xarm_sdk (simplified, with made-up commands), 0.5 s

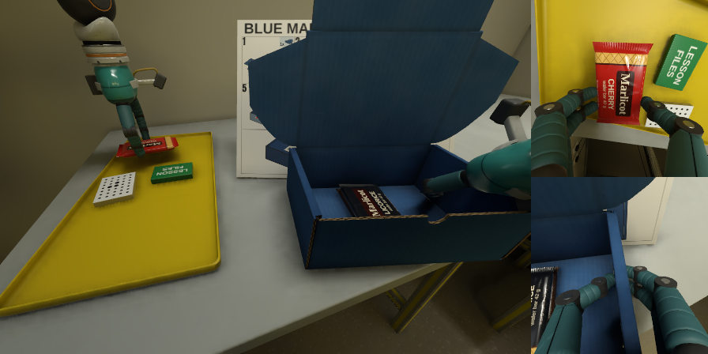R 488 -243 848, 65 0 -76, 6 -100 6, 4, tips 0 -13 144, 12 8 145, -12 8 146. L 563 327 870, 1 0 -100, -83 -55 -1, 59, tips 0 38 145, 12 -38 147, -12 -38 146. Base. Head 7 33. Camera 196 11 1046, 83 10 -55, 12 -99 0
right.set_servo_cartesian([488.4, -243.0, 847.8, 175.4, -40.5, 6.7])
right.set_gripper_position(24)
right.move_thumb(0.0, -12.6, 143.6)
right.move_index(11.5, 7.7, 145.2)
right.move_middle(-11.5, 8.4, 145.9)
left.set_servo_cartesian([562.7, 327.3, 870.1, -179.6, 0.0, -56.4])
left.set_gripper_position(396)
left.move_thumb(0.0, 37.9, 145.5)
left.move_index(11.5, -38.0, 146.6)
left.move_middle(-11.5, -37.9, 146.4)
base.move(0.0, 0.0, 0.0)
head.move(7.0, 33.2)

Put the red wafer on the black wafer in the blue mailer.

right.set_servo_cartesian([488.4, -243.2, 847.5, 175.6, -40.7, 6.6])
right.set_gripper_position(0)
right.move_thumb(0.0, 3.7, 136.3)
right.move_index(11.5, -8.0, 136.5)
right.move_middle(-11.5, -8.7, 137.0)
left.set_servo_cartesian([527.0, 266.5, 959.0, -180.0, 0.0, -83.2])
left.set_gripper_position(295)
left.move_thumb(0.0, 21.4, 142.5)
left.move_index(11.5, -24.5, 144.7)
left.move_middle(-11.5, -25.3, 144.6)
base.move(0.0, -0.2, 0.0)
